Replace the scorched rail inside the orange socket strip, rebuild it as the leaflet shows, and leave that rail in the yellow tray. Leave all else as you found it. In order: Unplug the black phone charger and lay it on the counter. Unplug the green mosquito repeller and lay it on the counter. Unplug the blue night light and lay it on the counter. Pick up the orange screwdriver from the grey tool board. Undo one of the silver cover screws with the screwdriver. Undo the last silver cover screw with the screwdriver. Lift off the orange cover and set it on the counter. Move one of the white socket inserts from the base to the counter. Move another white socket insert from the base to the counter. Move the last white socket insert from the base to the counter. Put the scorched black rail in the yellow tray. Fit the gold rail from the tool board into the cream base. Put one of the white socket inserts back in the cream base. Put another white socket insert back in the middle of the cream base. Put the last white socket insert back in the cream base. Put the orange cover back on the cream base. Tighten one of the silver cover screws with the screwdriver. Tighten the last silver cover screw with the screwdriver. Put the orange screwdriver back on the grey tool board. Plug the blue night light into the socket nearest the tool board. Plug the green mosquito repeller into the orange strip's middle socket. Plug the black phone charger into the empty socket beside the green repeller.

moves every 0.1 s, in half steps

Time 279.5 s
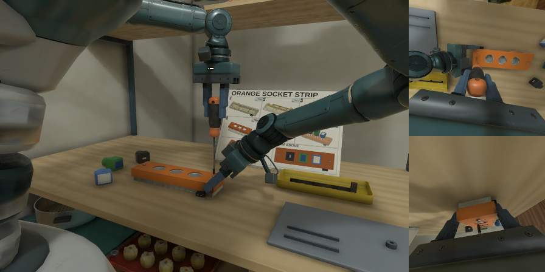C512 R507568409439574530456500410078e572497332 L507522408499600498411500546032e434458397

L500500500501382498500
L498498499500382500500
L499500497500382500500e500490500
L501500498500384500500
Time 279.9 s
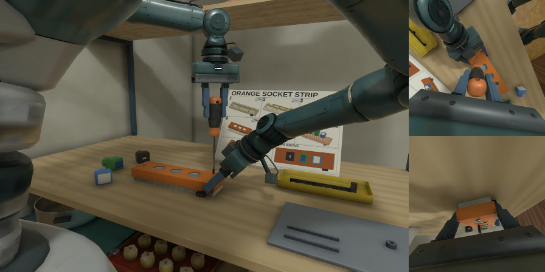C512 R507568409439573530456500410078e572497332 L507522407501600499407500462032e433456397

L501500498500392500500
L500508500500432500500e503496499
L500518500500482500500
L500514500500544500500
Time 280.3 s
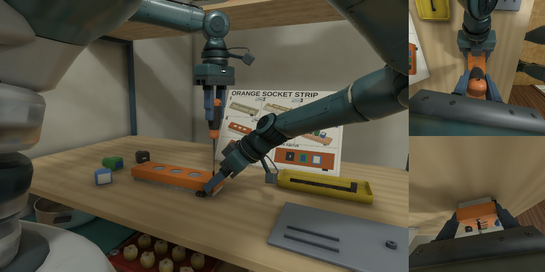C512 R507568409439574530456500410078e572497332 L507524407501600499437500423032e433455397

L499506502500592500500
L499504502500616500500e502510501
L499504502500620500500
L501504503500620500500
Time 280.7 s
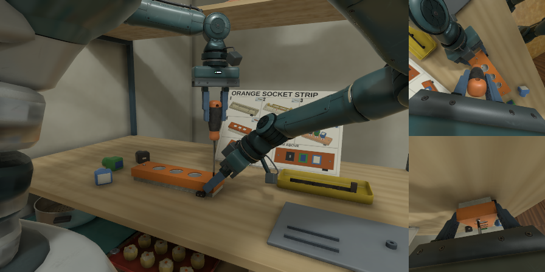C512 R507568409439574530456500410078e572497332 L507524407501600498401500487032e433457397

L501504503500620500500e507510499
L501504503500620500500
L502504501500620500500
L501504503500620500500e503508499
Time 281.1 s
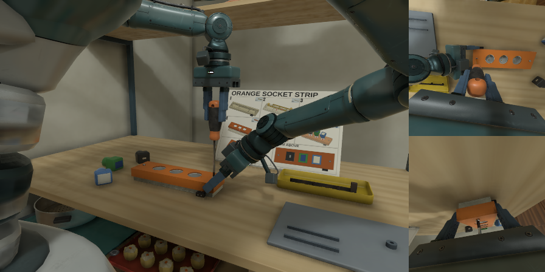C512 R507568409439573530456500410078e572497332 L507524407499600498426500567032e434460396

L501504503500622500500
L502504501501620498500e502502501
L502504501501622498500
L502504501500620500500
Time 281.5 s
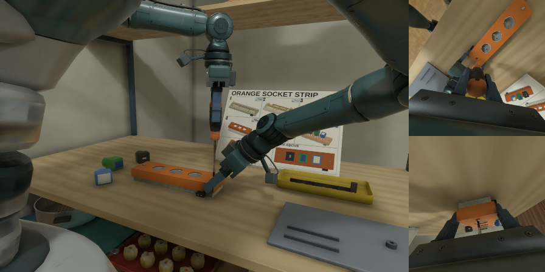C512 R507568409439574530456500410078e572497332 L508524408498600500506500600032e435460396

L502504501500618500500e500502500
L503504499500618500500
L501504498498620499500
L500504500498622499500e492502503
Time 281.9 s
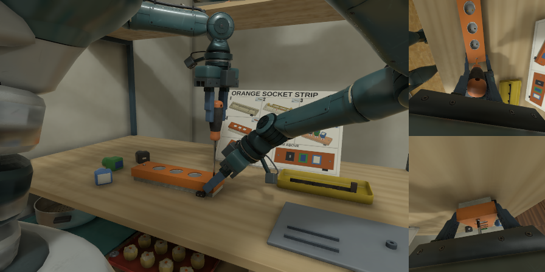C512 R507568409439574530456500410078e572497332 L508524407498600501580501560032e434461396

L500504500498620499500
L501504498500618500500
L501504498500620500500
L500504500498620499500e492504503
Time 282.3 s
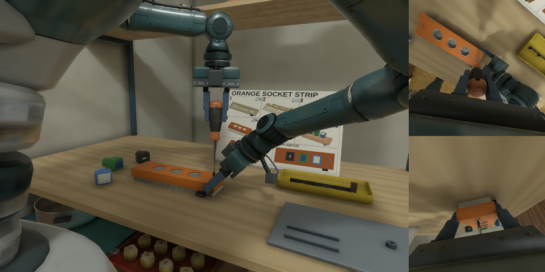C512 R507568409439574530456500410078e572497332 L508524407500600502597501477032e433462397

L498504499498612499500
L500504500498572499500
L500504500
L500504500500504500500
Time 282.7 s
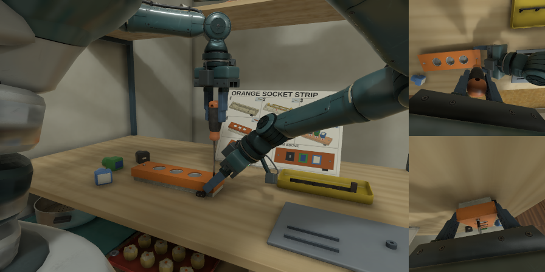C512 R507568409439574530456500410078e572497332 L508524407501600501572500430032e433462397

hold
L500502500500498500500
L500494500500490500500
L500486500500474500500
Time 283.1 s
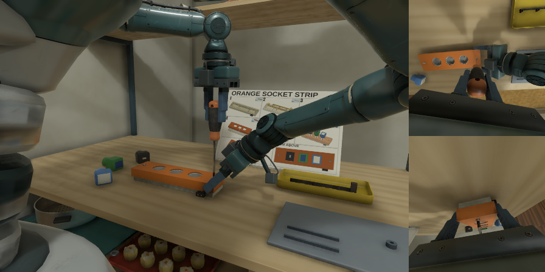C512 R507568409439574530456500410078e572497332 L508524407501600502573501432032e433462397

L500484500500438500500e501486498
L502492501500404500500e506488496
L502498501500388500500e506492496
L502500501500384500500
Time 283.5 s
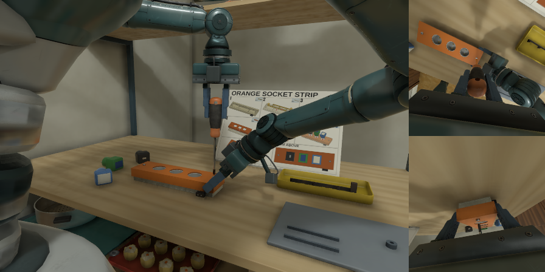C512 R507568409439574530456500410078e572497332 L508522407500600502599501486032e433460397

L499500502501382498500
L499500502500382500500e503494497
L499500502500384500500
L500498500500382500500
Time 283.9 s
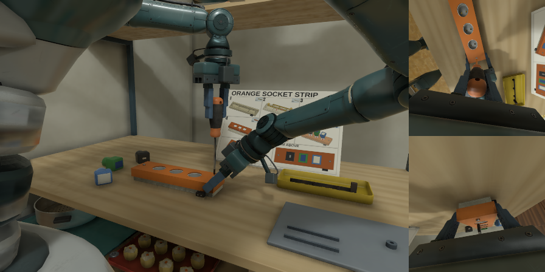C512 R506568409439573530456500410078e572497332 L508522408499600501575500566032e434459396

L500500500500384500500
L499500502500382500500e503494499
L500500500500384500500
L497500501502384501500
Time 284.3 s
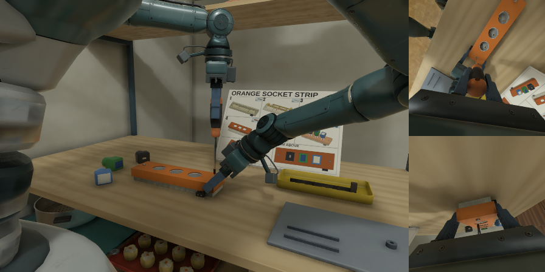C512 R507568409439573530456500410078e572497332 L508522408498600499498501600032e434459396

L498500499500384500500e496492500
L500498500500384500500
L500498500500384500500
L498500499500384500500e493492501
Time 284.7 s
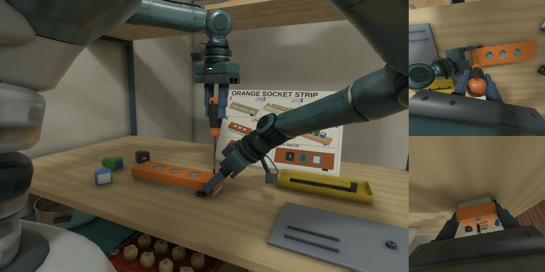C512 R507568409439573530456500410078e572497332 L508522408499600498423500564032e434458396

L498500499501382498500
L500498500501382498500
L500500500500384500500e498488499
L500500500500382500500
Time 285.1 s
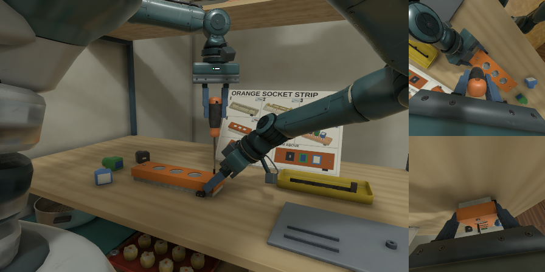C512 R506568409439574530456500410078e572497332 L507522408501600498401501484032e433456397

L501500498500382500500
L501502498500392500500e501488498
L500510500500430500500
L500516500500482500500
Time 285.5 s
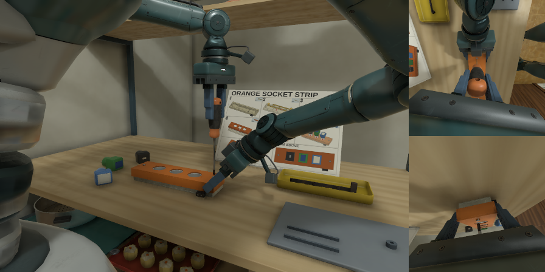C512 R507568409439574530456500410078e572497332 L508523407502600499437500422032e433454396

L498514499500544500500
L499506502500590500500
L499504502500612500500e502512501
L499504502500616500500
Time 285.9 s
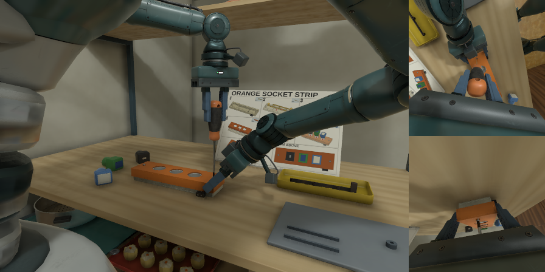C512 R507568409439574530456500410078e572497332 L507525407501600498406500465032e433456397

L501504503500616500500
L501504503500616500500e503508499
L501504503500618500500
L502504501500620500500
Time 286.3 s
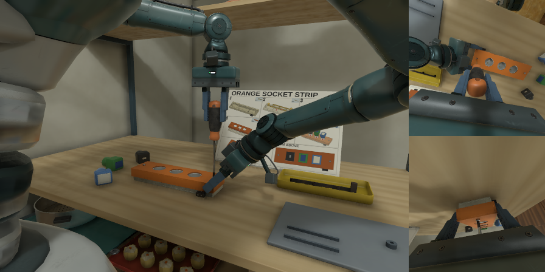C512 R507568409439574530456500410078e572497332 L507525407499600498412500547032e434458396

L502504501500618500500e505506498
L502504501501616498500
L502504501501618498500
L502504501501618498500e499508502
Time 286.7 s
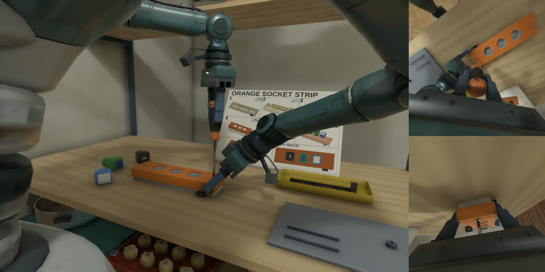C512 R507568409439574530456500410078e572497332 L507525408498600499477501597032e435460396

L502504501500618500500
L503504499500618500500e500504500
L503504499500620500500
L503504499499620497500e497502503
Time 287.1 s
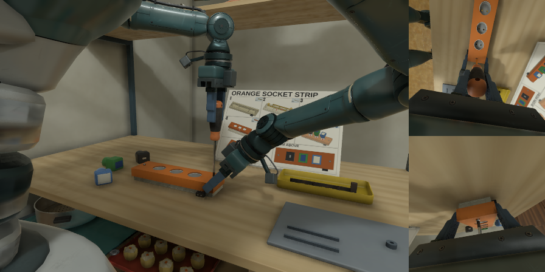C512 R507568409439574530455500410078e572497332 L508525407498600501559501581032e435461396

L502504501498618499500
L503504499498620499500
L501504498498622499500e492504503
L501504498499612497500
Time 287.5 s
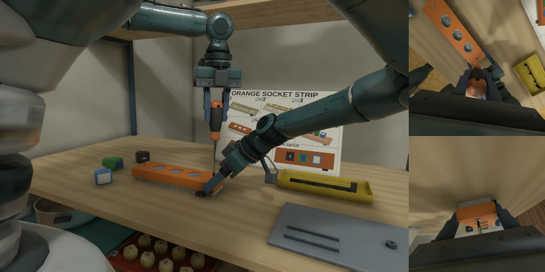C512 R507568409439574530455500411078e572497332 L508525408499600502600501510032e434461397

L501504498498572499500
L501504498500532500500
hold
hold
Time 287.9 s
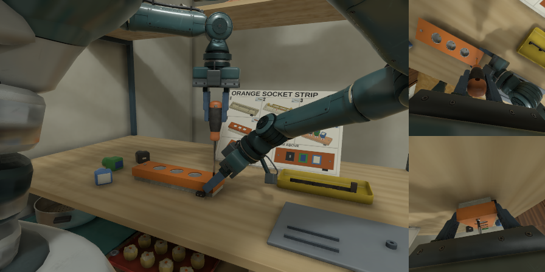C512 R507568409440574531455500411078e572497332 L508525407500600502598501479032e434462397

R500500500500498500524
hold
hold
hold
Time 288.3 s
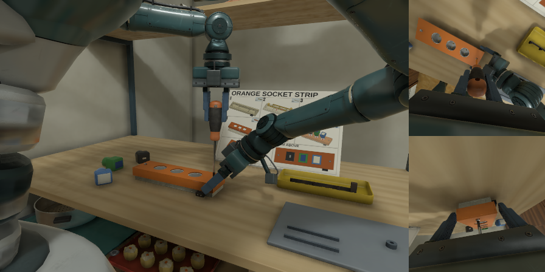C512 R507568409439574530455500411098e572497332 L508525407500600502597501478032e433462397

hold
hold
R503498499 L500502500498500499500
R514484493 L500492500498492499500
R529464486 L501480498500484500500
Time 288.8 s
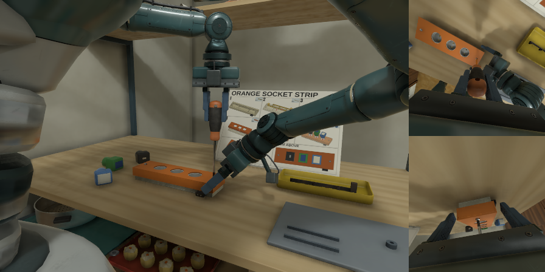C512 R508566408439574530456500410102e573496331 L508524407500600501598501480032e433462397

R543448479 L501464498501486498500
R549440475 L500460500500488500500
R547434476 L499468502500458500500e499474497
R540430477500498500464 L500480500500422500500
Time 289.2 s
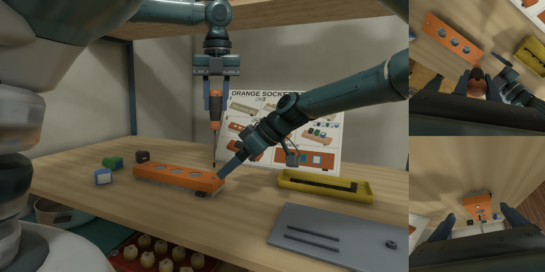C512 R517554404439574530455500411102e579488322 L508517407500600502600500498032e433457397

R533420479 L500488500500400500500
R524412479499500502500 L501494498500394500500
R512404481501500503500 L499498497500394500500e505492498
R505398483500500504500 L498502495497398497500
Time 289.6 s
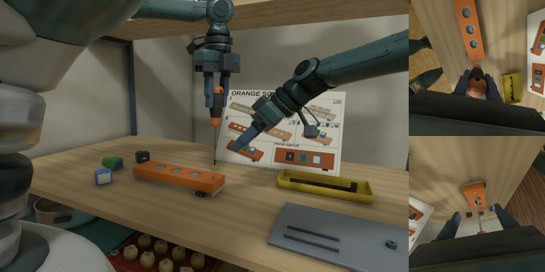C512 R522535399439573531455500410072e584480314 L508516407498600501574501567032e434456396

R500396485500500504500 L500504489485426479500
R496398488 L507504483473458456500
R494414489501498503500e506472485 L508504480463482437500e387558544
R495434491e504476491 L509502478461494428500e376578533
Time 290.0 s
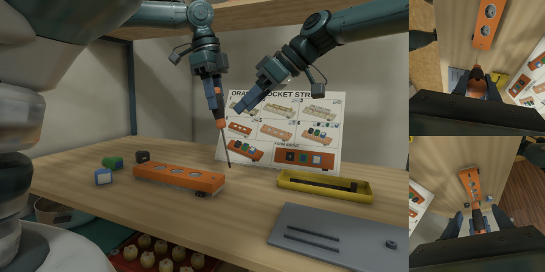C512 R522514396437571531456500410066e585473310 L509516404527595486545501589032e419462403

R498466495 L509500478466500430500
R500488500 L508498482472500441500
L505498489484500465500
R500500500 L500500496495500487500
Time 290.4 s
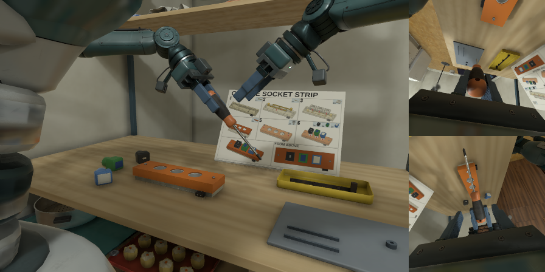C512 R522510396437571531456500410066e586472310 L510516400562572469544501590032e402478404

hold
hold
hold
R491510505502500501500e499514508
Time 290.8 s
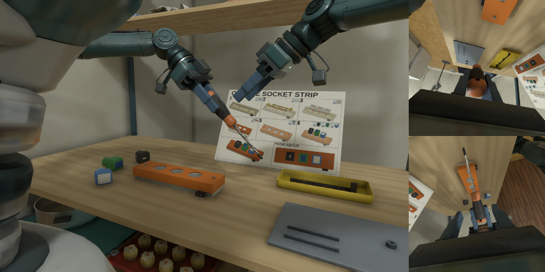C512 R522510396437571531456500410066e586472310 L510516400563572469544500590032e401479404

R482520508e497522512
R476526512e497518518
R476524512e496508520
R476526512e495510522
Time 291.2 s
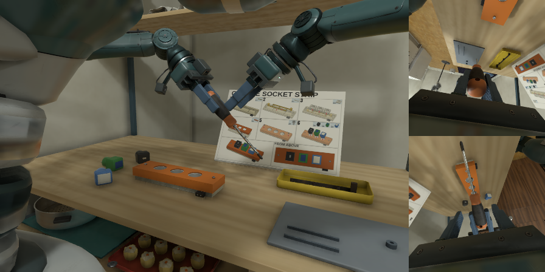C512 R517515398436570531456500410066e585475313 L510516400562572469544500590032e401480404

R478526512e494512519
R478526511
R481520509
R490512504
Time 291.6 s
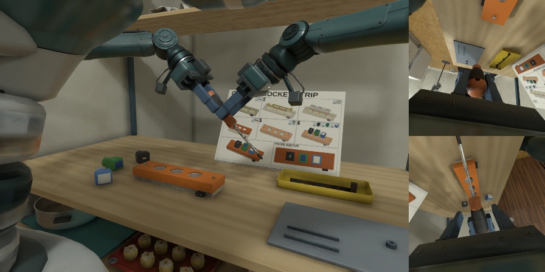C512 R512520400436571531456500410066e584478317 L510516400562572469544500590032e401479404

hold
R500502500
R500500500500500500460
R500500500500500500460
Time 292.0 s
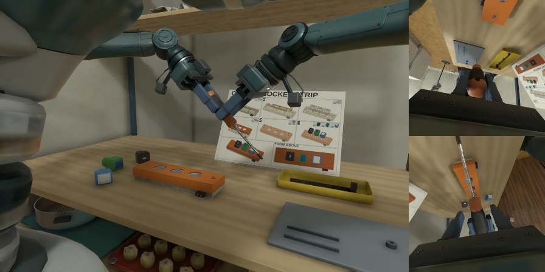C512 R512520400436571531456500410056e584478318 L510516400562572469544500590032e401479404

R500500500500500500460
R500500500500500500460
R500500500500500500460
R500500500500500500467
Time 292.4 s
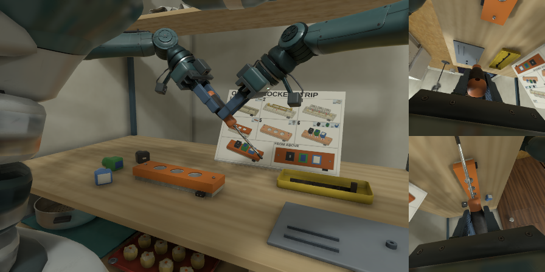C512 R512520400436571531456500410030e584478318 L510516400563572469544500590032e401479404

L500500500498500499500
hold
hold
hold
L500500500500500500529
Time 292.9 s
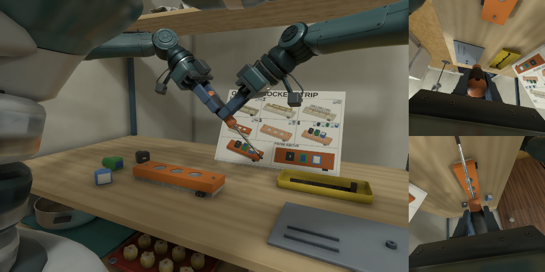C512 R512520400436571531456500410030e584478318 L510516400563571469544500590032e401480404

hold
hold
hold
hold
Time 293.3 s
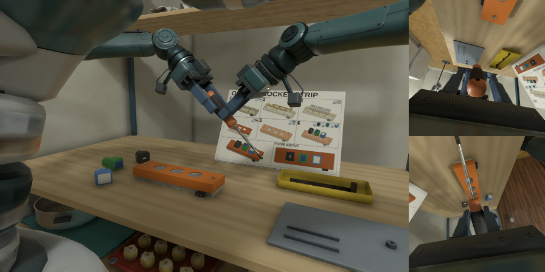C512 R512520400436571531456500410030e584478318 L510516400563571469544500590061e401480404

hold
L493492501
L482480508
L470464516
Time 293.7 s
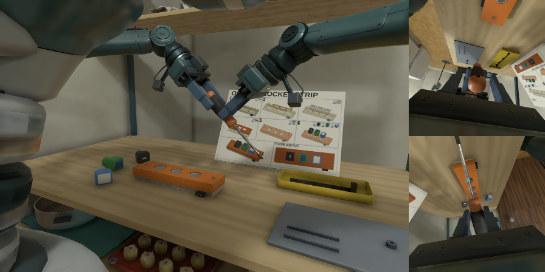C512 R512520400436571531456500410030e584478318 L508513401563572469544500590061e400479404

L462456519
L460454518
L465460518
R509506489497500497500 L478472512
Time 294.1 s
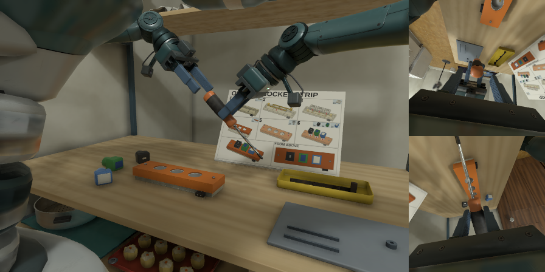C512 R512520400437571531456500410030e584478318 L500504405563571469544500590061e393475405

R528518468494500489500 L490488504
R547532448491502481500
R561540432487502475500
R566544423484500472500
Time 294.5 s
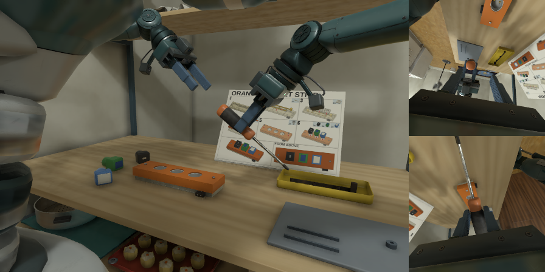C512 R523527388448582526455500411030e585475310 L499504405563571469544500590061e392475405

R569546422484500470500
R569546422484502470500
R569544422484502470500
R570546421484502470500
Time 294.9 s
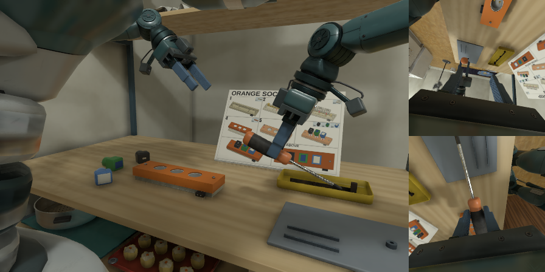C512 R538537371468593516454500411030e586472297 L499504405563571469544500590061e392475405

R571544423484502472500
R569546422484502470500
R567548426484502470500
R556552437487502475500
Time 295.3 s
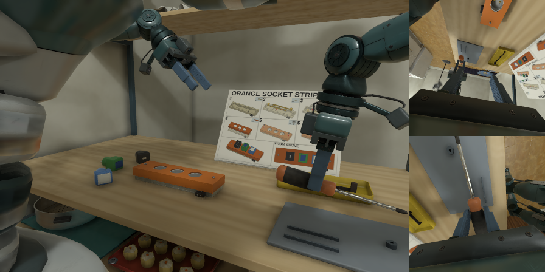C512 R552547355489599506452500412030e586468288 L499504405563571469544500590061e392475405

R540556456492500484500
R523556475495500491500
R511552489
R502538496
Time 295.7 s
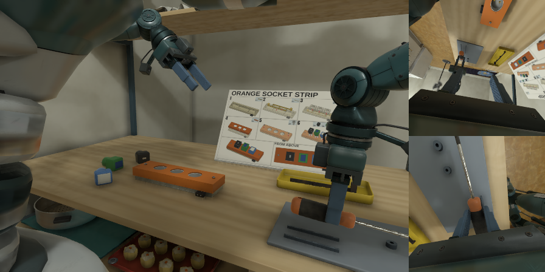C512 R557559350494600502452499412030e586469287 L499504405563571469544500590061e392475405

hold
R500502500
hold
hold
hold
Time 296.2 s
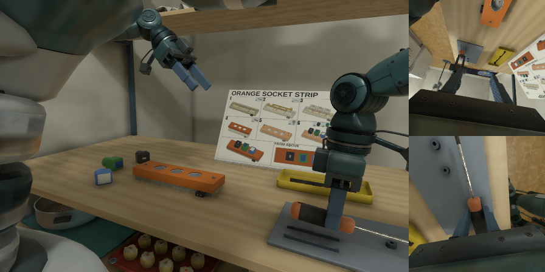C512 R557560350494600502452499412030e586470288 L499504405563571469544500590061e392475405

R499512502
R499526502
R500534500
R500532500
